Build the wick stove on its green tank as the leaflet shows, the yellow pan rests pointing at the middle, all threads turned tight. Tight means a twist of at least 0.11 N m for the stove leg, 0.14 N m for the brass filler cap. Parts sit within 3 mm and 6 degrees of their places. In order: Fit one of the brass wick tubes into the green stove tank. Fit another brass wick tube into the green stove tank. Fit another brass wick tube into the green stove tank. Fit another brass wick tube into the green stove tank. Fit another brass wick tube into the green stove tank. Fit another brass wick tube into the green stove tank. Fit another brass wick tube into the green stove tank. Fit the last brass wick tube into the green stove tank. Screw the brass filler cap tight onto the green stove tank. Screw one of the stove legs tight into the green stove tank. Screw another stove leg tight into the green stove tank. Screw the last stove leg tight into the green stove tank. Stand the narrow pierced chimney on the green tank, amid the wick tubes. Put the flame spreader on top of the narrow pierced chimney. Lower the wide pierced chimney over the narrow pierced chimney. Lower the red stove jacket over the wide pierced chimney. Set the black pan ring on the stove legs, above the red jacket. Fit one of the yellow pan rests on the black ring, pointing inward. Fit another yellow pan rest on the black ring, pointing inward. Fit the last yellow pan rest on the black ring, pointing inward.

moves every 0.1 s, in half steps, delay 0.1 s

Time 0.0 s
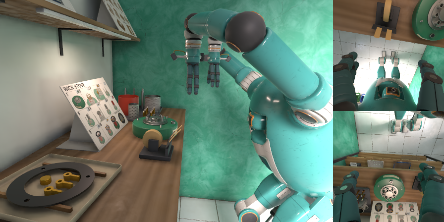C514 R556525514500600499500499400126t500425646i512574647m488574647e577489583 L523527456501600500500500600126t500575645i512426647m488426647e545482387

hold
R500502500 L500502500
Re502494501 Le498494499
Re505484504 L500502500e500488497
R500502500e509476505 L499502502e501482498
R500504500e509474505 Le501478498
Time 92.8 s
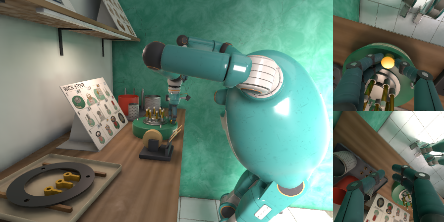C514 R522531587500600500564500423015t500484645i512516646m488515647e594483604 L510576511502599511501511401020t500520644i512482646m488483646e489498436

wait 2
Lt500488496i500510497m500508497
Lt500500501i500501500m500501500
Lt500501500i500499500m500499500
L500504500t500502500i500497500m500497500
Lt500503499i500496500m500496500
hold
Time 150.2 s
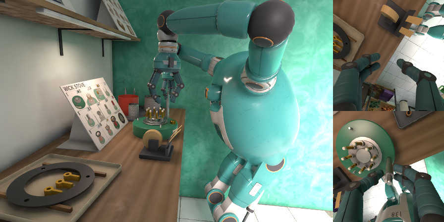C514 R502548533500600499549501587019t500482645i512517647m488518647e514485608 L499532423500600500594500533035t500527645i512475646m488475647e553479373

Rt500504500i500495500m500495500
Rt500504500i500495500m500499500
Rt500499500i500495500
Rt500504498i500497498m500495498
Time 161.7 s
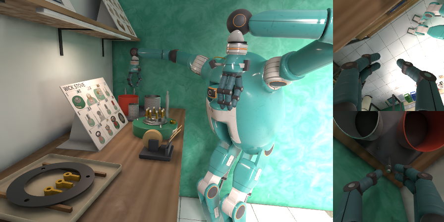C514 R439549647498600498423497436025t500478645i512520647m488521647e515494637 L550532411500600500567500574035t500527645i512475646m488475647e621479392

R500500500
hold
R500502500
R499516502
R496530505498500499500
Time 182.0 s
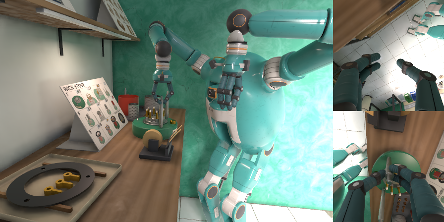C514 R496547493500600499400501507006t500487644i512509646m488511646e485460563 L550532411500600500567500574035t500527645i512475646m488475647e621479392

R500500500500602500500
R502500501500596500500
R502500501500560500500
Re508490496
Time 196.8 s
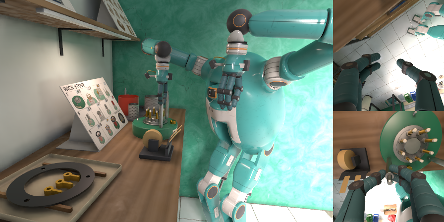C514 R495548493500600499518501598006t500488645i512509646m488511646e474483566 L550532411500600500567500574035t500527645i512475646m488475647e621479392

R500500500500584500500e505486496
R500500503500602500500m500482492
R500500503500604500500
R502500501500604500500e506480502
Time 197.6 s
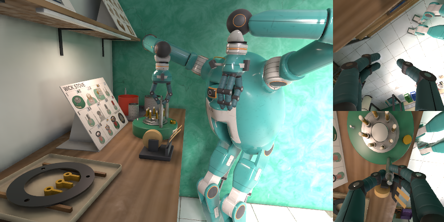C514 R495548494501600500599499487005t500488645i512509646m488511646e476477566 L549532411500600500567500574035t500527645i512475646m488475647e621479392

R503500500499604502500e507482501
R501500498500606500500
R501500498500606500500e507484498
R501500498500606500500
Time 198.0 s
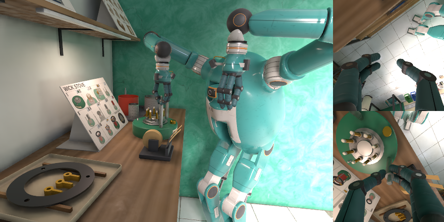C514 R495548494500600500568500426005t500487645i512509646m488511646e477474566 L549532411500600500567500574035t500527645i512475646m488475647e621478392

R501500498500604500500e510480497
R501500498499604502500
R501500498499606502500
R500500497500606500500e510480497
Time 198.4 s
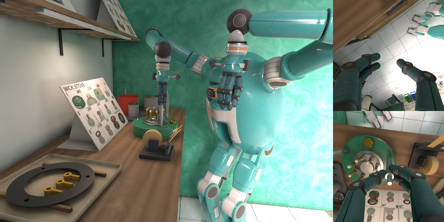C514 R496548494500600499495499400005t500487645i512509646m488511646e479470565 L550532411500600500567500574035t500527645i512475646m488475647e621479392

R500500497500606500500
R498500499500606500500i500487494m500481491
R497500500500600500500e512480497
R497498500500564500500i500492496m500479490
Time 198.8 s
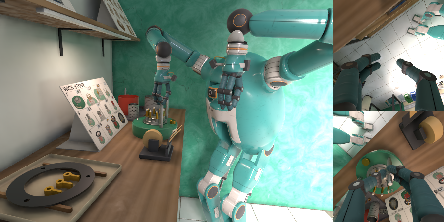C514 R496548493501600499420500440003t500488644i512504644m488514647e482466564 L550532411500600500567500574035t500527645i512475646m488475647e621479392

Rm500477489
R499498502500504500500
hold
hold
R499498502500542500500
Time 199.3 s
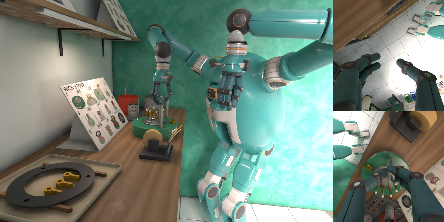C514 R496548493500600499414500449003t500489644i512504644m488514647e482465564 L549532411500600500567500574035t500527645i512475646m488475647e621479392

R499498502500578500500
R500498503500558500500i500495498m500474488
R502500504500522500500m500472487
hold
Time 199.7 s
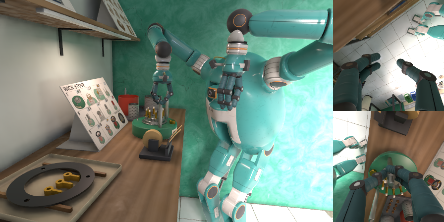C514 R496548493500600499402500482001t500490644i512502644m488516647e483463563 L550532411500600500567500574035t500527645i512475646m488475647e621479392

R500498503
R500498503501508498500
R500498503500544500500e510486497
R500498503500574500500t500519490i500497499m500471486
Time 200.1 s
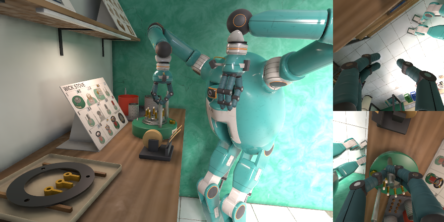C514 R496548493500600500400500490001t500491644i512502644m488515647e484462563 L549532411500600500567500574035t500527645i512475646m488475647e621479392

R502500504500556500500
R502500504498522499500i500501500m500470485
hold
hold
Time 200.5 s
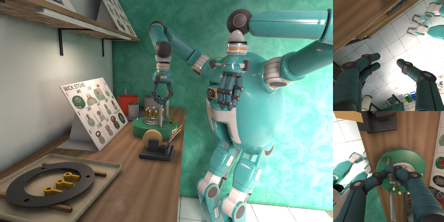C514 R496548493500600499402500522000t500491644i512500643m488516647e485461562 L550532411500600500567500574035t500527645i512475646m488475647e621479392

Rt500510496m500484494
Rt500499500i500499500m500499500
Rt500498500i500502500m500501500
Rt500497500i500503500m500502500
Rt500497499i500505500m500503499
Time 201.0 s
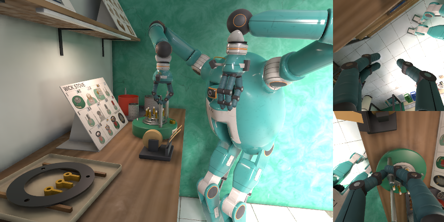C514 R496548493500600499403500522003t500489644i512500643m488518648e485461563 L550532411500600500567500574035t500527645i512475646m488475647e621479392

Rt500493500i500515502m500506499
Rt500491501i500520503m500504499
Ri500523504m500500499
Rt500497501i500519503m500498500
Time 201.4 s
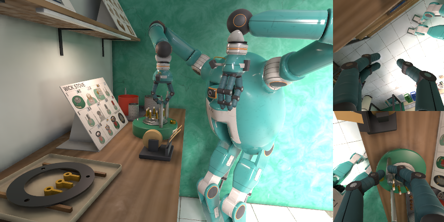C514 R496548493500600499403500523016t500482644i512510644m488522647e485461563 L550532411500600500567500574035t500527645i512475646m488475647e621479392

Ri500506501
R500492500i500498500m500498500
R500478500i500494500
R500460500e512482507
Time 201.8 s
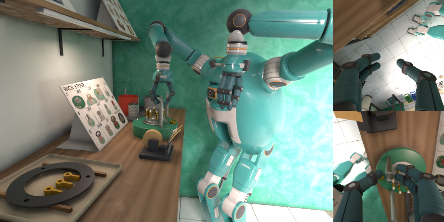C514 R496547493500600499403501523025t500479645i512523647m488520647e485460564 L550532411500600500567500574035t500527645i512475646m488475647e621479392

R500444500
R493446522t500499500i500501500m500501500
R478464564503498500500i500501500
R466482593
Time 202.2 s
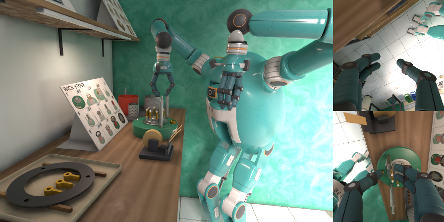C514 R494536497500600499403500522024t500479645i512520647m488520646e487458573 L550532411500600500567500574035t500527645i512475646m488475647e621479392

R463496600500496500500
R464506601500494500500
R464510601
R461512602502496501500
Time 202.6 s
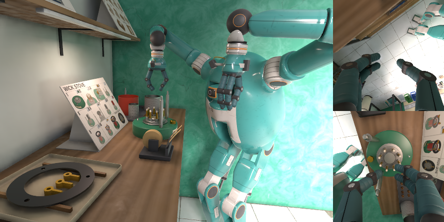C514 R486535519500600499402500519025t500478645i512521647m488521646e489466598 L550532411500600500567500574035t500527645i512475646m488475647e621479392

R460514600502496501500
R461514602502496501500
R463516600503496500500
R461516599503496500500
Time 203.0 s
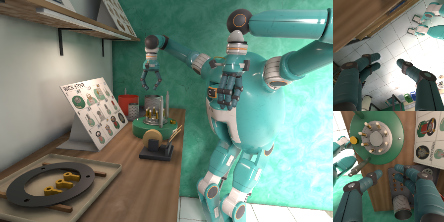C514 R478538539499600499401499517025t500478645i512521647m488521646e494476614 L550532411500600500567500574035t500527645i512475646m488475647e621479392

R459514598502496501500
R458516599500494500500
R457516598e544548547
R457514598502496501500e540548539
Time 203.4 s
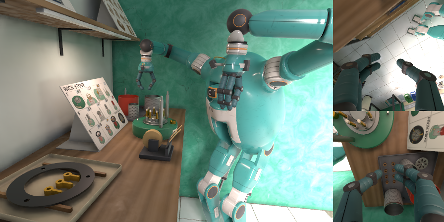C514 R468541561499600499401500513025t500478645i512521647m488521646e504488629 L550532411500600500567500574035t500527645i512475646m488475647e621479392

R458512596502496501500
R455512597502496501500
R452510597502496501500
R452506597502494501500e519516512
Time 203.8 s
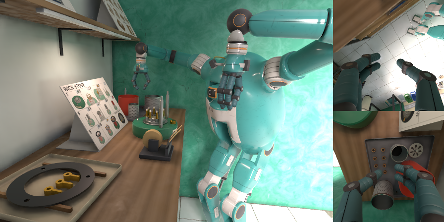C514 R458544583499600499401499510025t500478645i512521647m488521646e512496636 L550532411500600500567500574035t500527645i512475646m488475647e621479392

R452506597e514512508
R451504596502496501500e503506502
R451502596502496501500
R449498595500496503500
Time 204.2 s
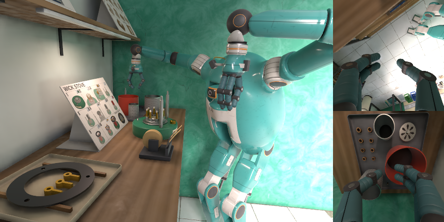C514 R446545608499600499400499507025t500478645i512521647m488521646e515498638 L550532411500600500567500574035t500527645i512475646m488475647e621479392

R449500595502494501500
R446498595502494501500
R445498594502496501500
R448500589502496501500
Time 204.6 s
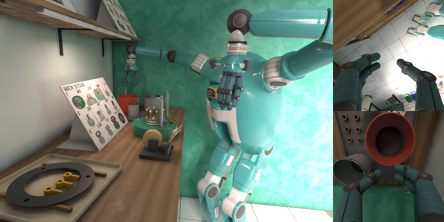C514 R434545629498600499400498503025t500478645i512521647m488521646e509493633 L550532411500600500567500574035t500527645i512475646m488475647e621479392

R453502583
R457506571500498503500
R467512553e443498450
R476516534503498502500
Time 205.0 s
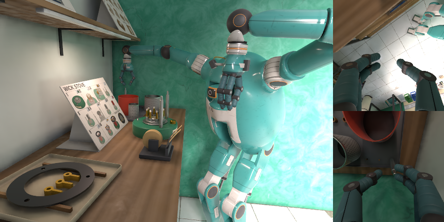C514 R426546645498600499400498501025t500478645i512521647m488521646e499488625 L550532411500600500567500574035t500527645i512475646m488475647e621479392

R488512519
hold
R500500500
hold
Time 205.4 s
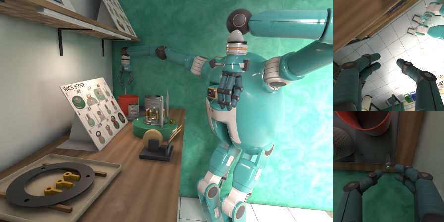C514 R423548650497600500400497500025t500478645i512521647m488521646e493490620 L550532411500600500567500574035t500527645i512475646m488475647e621479392

R501508498
R502522497
R502534497
R501538498
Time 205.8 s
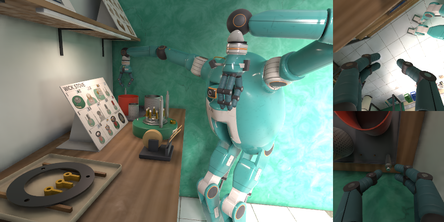C514 R423551649497600500400497500025t500478645i512521647m488521646e494490621 L550532411500600500567500574035t500527645i512475646m488475647e621479392

R500538500
R500538500
R500530500
R500516500
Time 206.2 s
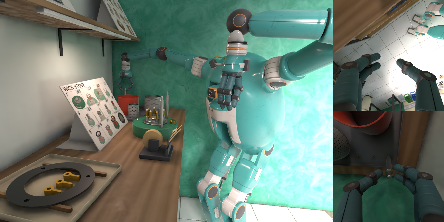C514 R423559649497600500400497500025t500478645i512521647m488521646e494492621 L550532411500600500567500574035t500527645i512475646m488475647e621479392

hold
hold
Rt500504500i500495500m500495500
hold
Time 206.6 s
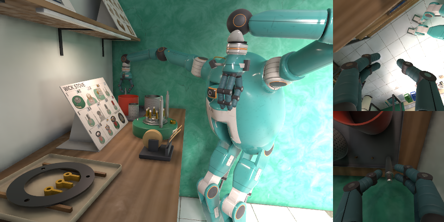C514 R423561649497600500400497500025t500478645i512521647m488521646e494492621 L550532411500600500567500574035t500527645i512475646m488475647e621479392

Rt500504500i500495500
Rt500504500i500495500m500495500
Rt500504500i500495500m500495500
Rt500504500i500495500m500495500
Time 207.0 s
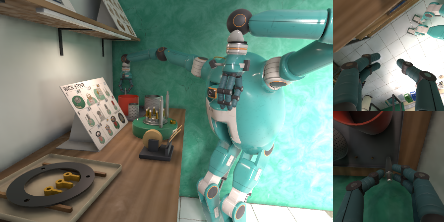C514 R423561649497600500400497500013t500484645i512514647m488514647e494492621 L550532411500600500567500574035t500527645i512475646m488475647e621479392

Rt500504500i500495500m500495500
Rt500499500i500494500m500499500
Rt500505498i500496498m500496498
Rt500511495i500493496m500492496
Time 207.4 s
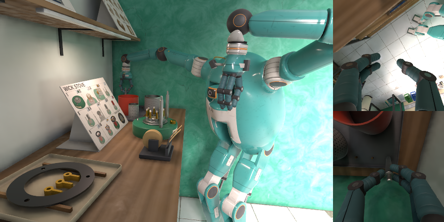C514 R423561649497600500400497500010t500484646i512510647m488512647e494492621 L550532411500600500567500574035t500527645i512475646m488475647e621479392

Rt500514494i500493496m500491496
Rt500512495m500492497
R500494500
R500482500i500492497
